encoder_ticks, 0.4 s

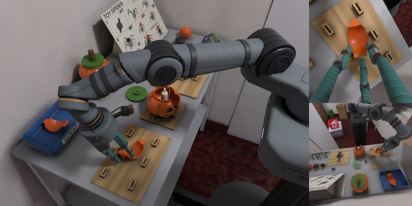R joints 14 -51 80 37 -30 100 -91, 541 215 46, -27 -19 -94, -95 -11 29, 46. Torso joints 803. Base. Camera 257 576 757, 29 -63 -72, -91 -42 0
2209,1463,2955,2467,1706,3181,1010,46,803,0,0,2048

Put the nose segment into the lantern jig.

2216,1459,2955,2468,1712,3176,1007,6,803,0,0,2048
